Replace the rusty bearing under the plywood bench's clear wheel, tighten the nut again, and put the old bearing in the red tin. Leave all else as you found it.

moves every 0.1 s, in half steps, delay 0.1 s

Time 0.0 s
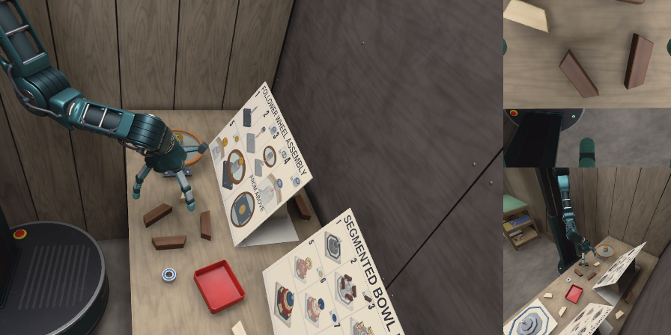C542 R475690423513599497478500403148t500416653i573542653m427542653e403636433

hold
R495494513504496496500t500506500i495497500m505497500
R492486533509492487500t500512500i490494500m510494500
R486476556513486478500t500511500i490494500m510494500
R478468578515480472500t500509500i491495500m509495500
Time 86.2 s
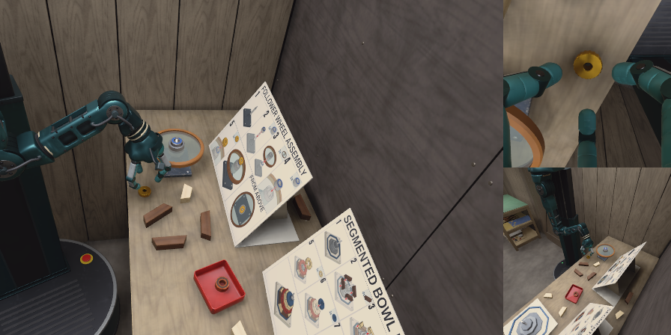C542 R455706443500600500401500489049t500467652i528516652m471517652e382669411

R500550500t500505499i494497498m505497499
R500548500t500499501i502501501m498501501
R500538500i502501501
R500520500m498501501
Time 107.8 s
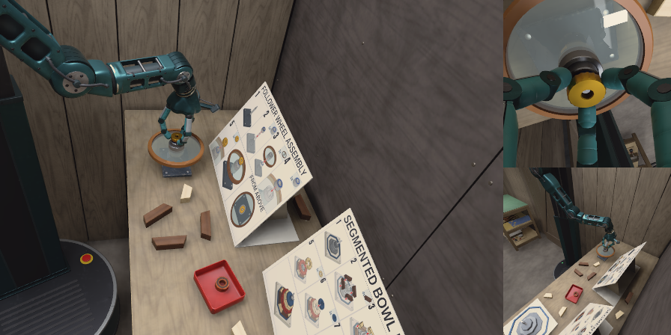C542 R471693479490598481452479415033t500474653i521512652m479512652e416623437

R498500501500426500500t500498499i502501499m498501499
R498500501500392500500t500498499m498501500
R498500501503384501500t500498499i502501500
R497500499501382502500t500499500
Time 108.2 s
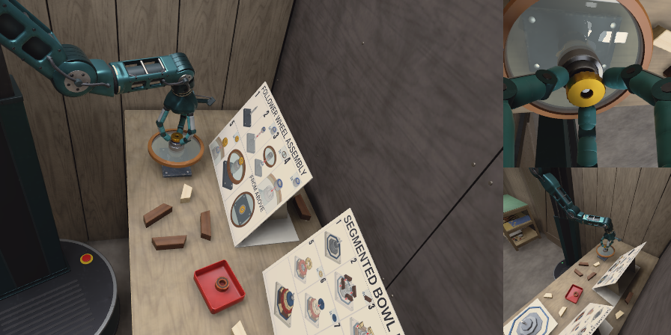C542 R471693479502598478506478403037t500472652i523513651m477513652e419622437

R499498498500382500500i502501501m498501501
R500498500500380500500t500500501i502501501
R499500498501380502500t500500501i502501501
R497500499501382502500m499501500
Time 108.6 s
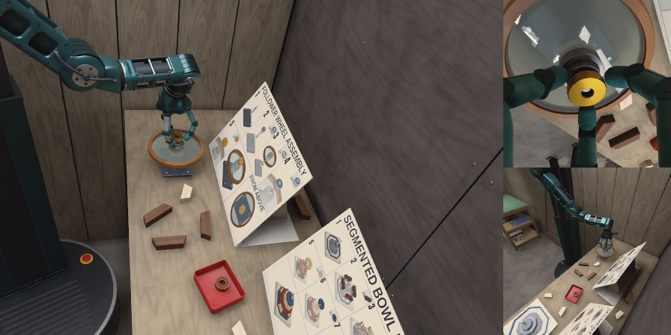C542 R471693479518598487579478443041t500471652i524514652m475514652e423617440

R499500498500382500500t500499500i501501500
R501500497500382500500
R501498497498382501500
R499498498498382501500
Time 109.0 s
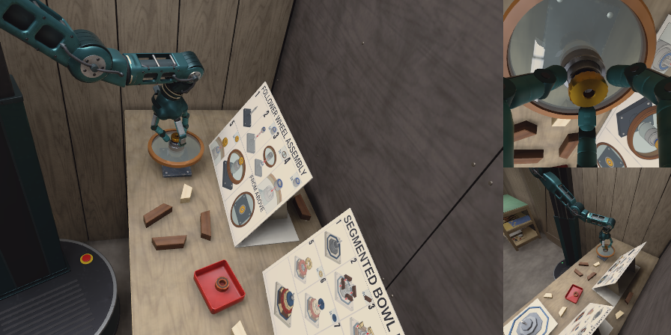C542 R471693479521598506595479524043t500470652i526515652m475515652e425614443

R500498500500382500500
R502500499500382500500
R502500499500380500500
R503500501499382498500
